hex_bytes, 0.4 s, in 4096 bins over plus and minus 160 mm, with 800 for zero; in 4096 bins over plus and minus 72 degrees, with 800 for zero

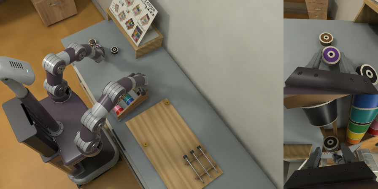R -33 1397 779, -28 83 48, -76 11 -64, 64. L -299 1508 1108, -19 61 77, 97 0 25, 55. Base. Camera 1548, 2 90 43, 100 -2 0

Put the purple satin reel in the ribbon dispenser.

B178363E79818FA7109927338D06218D25E26A782E800800800
